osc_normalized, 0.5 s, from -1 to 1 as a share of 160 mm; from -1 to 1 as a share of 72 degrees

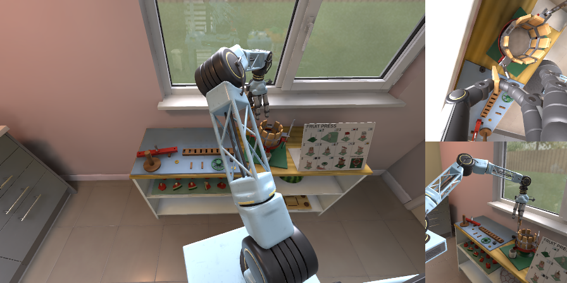R 783 -298 305, -4 0 -100, -99 -13 4, 4, tips 0 -14 175, 30 98 176, 0 13 177, -30 94 176. Camera 17 181 918, 66 -19 -72, -28 -96 0

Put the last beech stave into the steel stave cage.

[-0.070, -0.456, 0.055, 0.001, 0.010, -0.284, 1.00, 0.000, 0.000, 0.000, 0.000, 0.000, 0.000, 0.000, 0.000, 0.000, 0.000, 0.000, 0.000]
